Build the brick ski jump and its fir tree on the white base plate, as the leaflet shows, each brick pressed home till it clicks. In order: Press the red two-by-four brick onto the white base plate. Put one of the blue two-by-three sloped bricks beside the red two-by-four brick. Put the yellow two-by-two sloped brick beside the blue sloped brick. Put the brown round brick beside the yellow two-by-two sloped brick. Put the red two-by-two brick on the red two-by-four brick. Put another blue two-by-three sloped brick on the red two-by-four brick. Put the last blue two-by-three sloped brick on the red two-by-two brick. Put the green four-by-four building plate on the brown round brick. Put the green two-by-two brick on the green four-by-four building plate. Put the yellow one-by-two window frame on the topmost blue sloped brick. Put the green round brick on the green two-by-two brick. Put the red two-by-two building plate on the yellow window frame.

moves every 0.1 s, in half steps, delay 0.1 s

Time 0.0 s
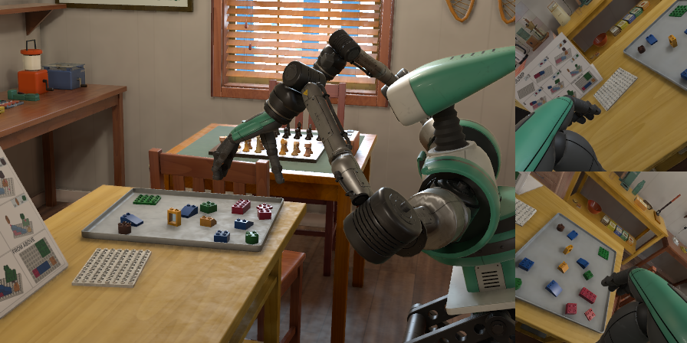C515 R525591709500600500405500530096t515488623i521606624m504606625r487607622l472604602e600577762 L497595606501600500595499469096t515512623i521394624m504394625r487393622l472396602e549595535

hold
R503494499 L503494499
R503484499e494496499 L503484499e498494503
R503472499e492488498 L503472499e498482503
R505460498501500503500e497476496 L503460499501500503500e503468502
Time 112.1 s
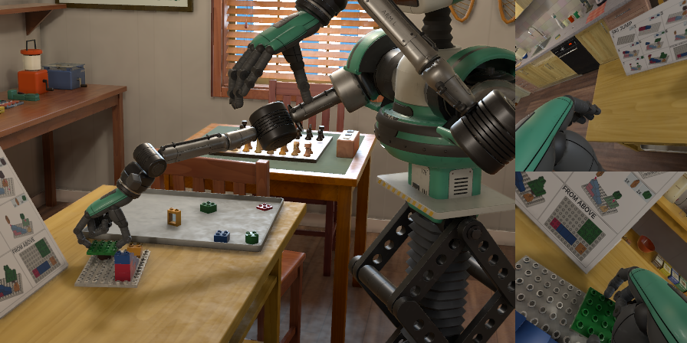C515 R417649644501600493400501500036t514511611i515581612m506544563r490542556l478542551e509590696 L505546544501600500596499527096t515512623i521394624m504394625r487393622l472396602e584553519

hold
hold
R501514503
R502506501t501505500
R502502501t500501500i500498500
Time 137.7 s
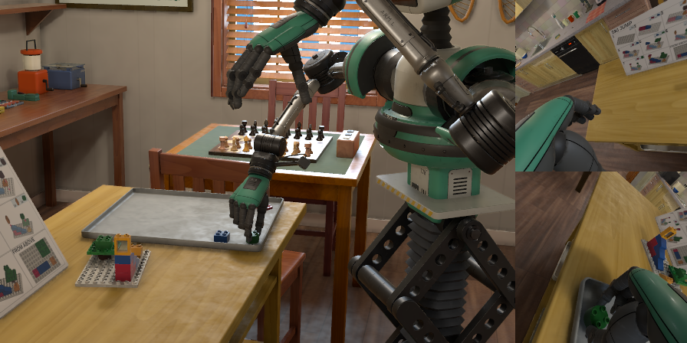C515 R500651675500600500453500412015t516525624i516566625m506544573r490540564l479539558e546565764 L505547544501600500596499527096t515512623i521394624m504394625r487393622l472396602e584553519

R500476500t502523493i503479493m500500497r500500497
R492458498m500500497r500500497l501500498
R479446493500502500500m500500497r500500497l500500498
R449450481500506500500m500500497r500500497l500500498
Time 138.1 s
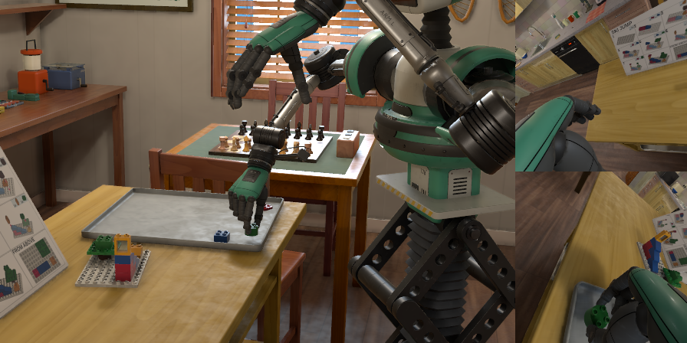C515 R499644675500600500453500412014t515526624i516566625m506544569r490540561l479539556e546562764 L505547544501600500596499527096t515512623i521394624m504394625r487393622l472396602e584553519

R421464470500510500500
R406478464500510500500m500500497r500501497l500501498
R401486464502510501500e448568453
R400490463502512501500m500500497l500501498e443560446
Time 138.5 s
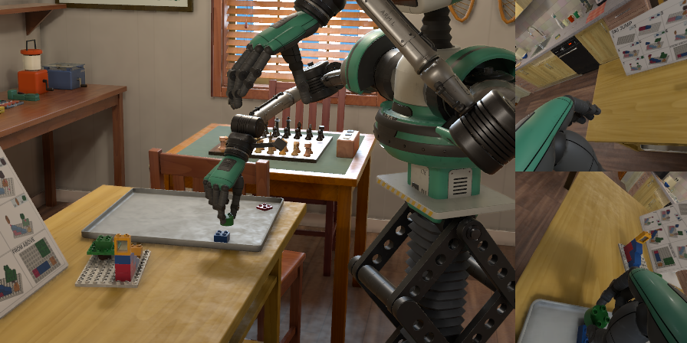C515 R482638668501600500448501415014t515526624i516566625m506544565r490541558l479540553e541571760 L505547544501600500596499527096t515512623i521394624m504394625r487393622l472396602e584553519

R400490463502512501500
R402492462500512500500m500501498r499501499l500501499
R401490464499512502500
R401494464501512503500
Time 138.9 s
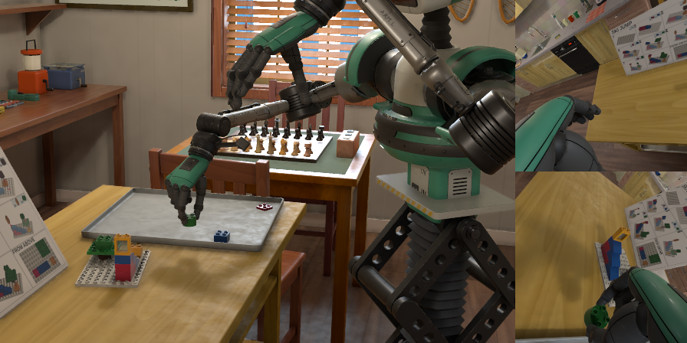C515 R461636660501600501441501420014t515526624i516566625m506545563r490541556l478541551e529583747 L505547544501600500596499527096t515512623i521394624m504394625r487393622l472396602e584554519

R401494464501512503500r500502499
R401492464501512503500
R400492465501512503500
R400492465501510503500
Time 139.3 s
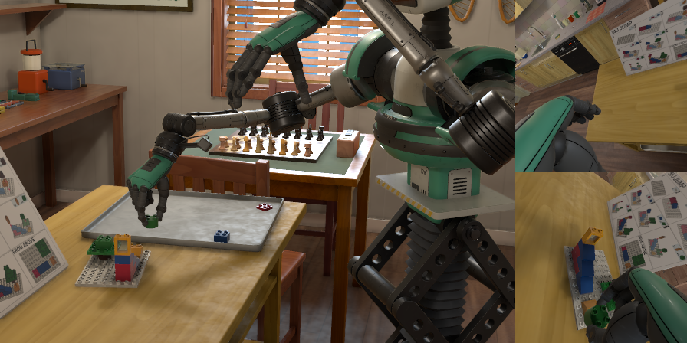C515 R440634652501600501434502425015t515526624i516566625m506545562r490543556l478542551e517587730 L504547544501600500596499527096t515512623i521394624m504394625r487393622l472396602e584554519

R405494466501510503500
R418496471503510504500
R435500478503508504500
R458508488501506503500
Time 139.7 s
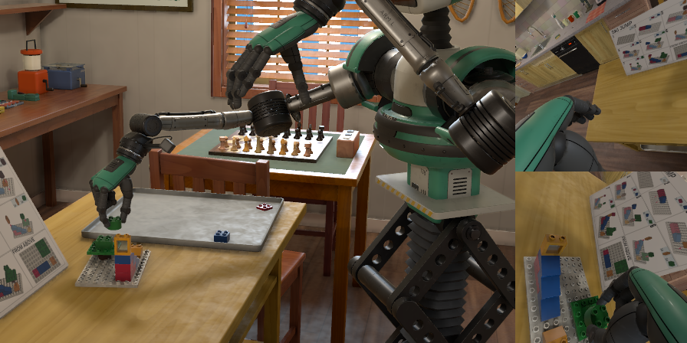C515 R421633644501600502429502429015t515526624i516566625m506545562r490543555l478542551e508584710 L504547544501600500596499527096t515512623i521394624m504394625r487393622l472396602e584554519

R480514496
R492512502
hold
hold
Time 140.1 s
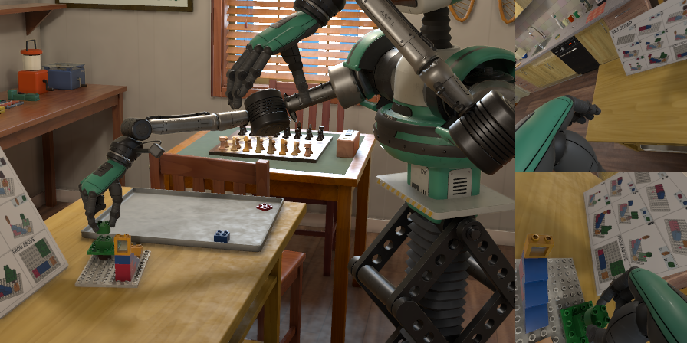C515 R417635643500600502428502431015t515526624i516566625m506545562r490543555l478542551e506582702 L504547544501600500596499527096t515512623i521394624m504394625r487393622l472396602e584554519

R500500500
hold
R502504501
R502510501499502502500
R501512503
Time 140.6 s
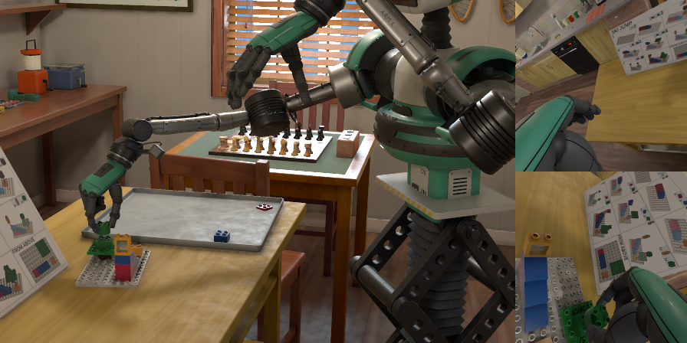C515 R417635643500600502428501431015t515526624i516566625m506545562r490543555l478542551e506582702 L505547544501600500596499527096t515512623i521394624m504394625r487393622l472396602e584554519

R501510503
R502508501
R502508501
hold
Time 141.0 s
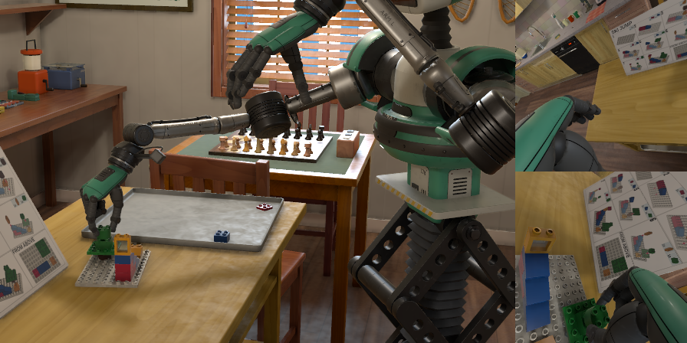C515 R417638644499600502427501431015t515526624i516566625m506545562r490543555l478542551e507584702 L504547544501600500596499527096t515512623i521394624m504394625r487393622l472396602e584554519

R500502500
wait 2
R500506500t504530489i505471488
R500510500t504532488i505469487
R500516500
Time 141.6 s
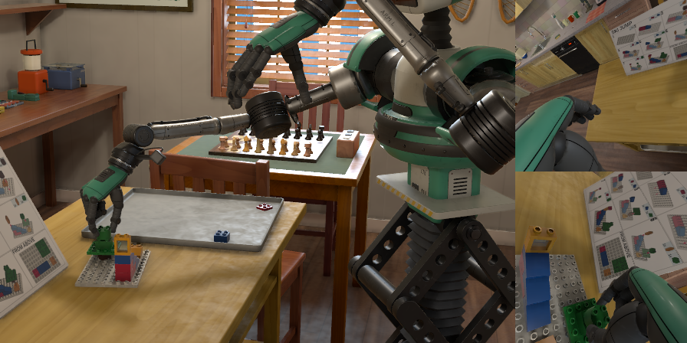C515 R417638643499600502427501431014t515526624i515566625m506545562r490543555l478542551e507584702 L505547544501600500596499527096t515512623i521394624m504394625r487393622l472396602e584554519

R500522500
R499524502
R499524502
R501524503503502499500
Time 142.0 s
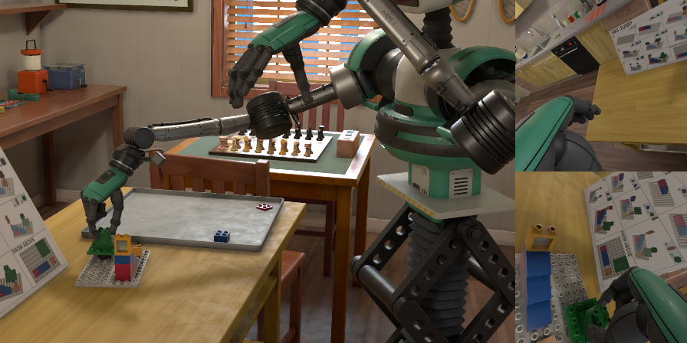C515 R417639643499600501427500431014t515526624i515565625m506545562r490543555l478542551e507584701 L505546544501600500596499527096t515512623i521394624m504394625r487393622l472396602e584553519

hold
hold
R499518502t502525492i504476491
R499514502t501509498i501492498
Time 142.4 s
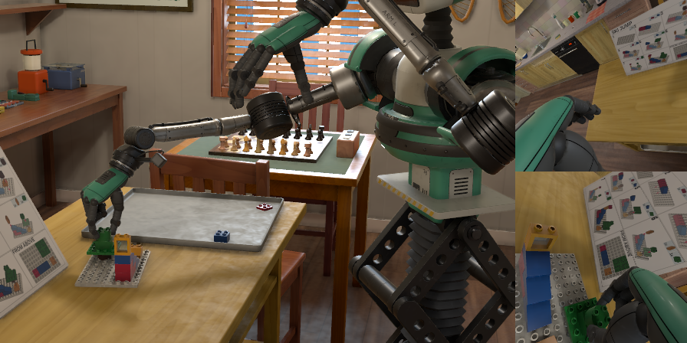C515 R417639643498600502427500432014t515526624i515565625m506545562r490543555l478542551e507584701 L505547544501600500596499527096t515512623i521394624m504394625r487393622l472396602e584554519

R499510502t500499500i500501500
R501506503t500499500i500501500
R499502502t500499500i500502500
R500494500t500498500i500502500
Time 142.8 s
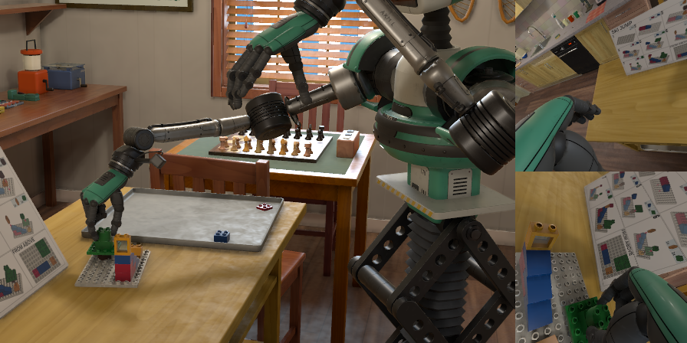C515 R417640644499600503427501432018t515523624i515568625m506545562r490543555l478542551e507584702 L504547544501600500596499527096t515512623i521394624m504394625r487393622l472396602e584554519

R502488501t500495500i500505500m500499502r500499501l500499501
R502480501i500506500m500499506r500499502l500500503
R500470500m500498507r500498506l500499503e496484511
R498462499m500499507r500499504l501497504
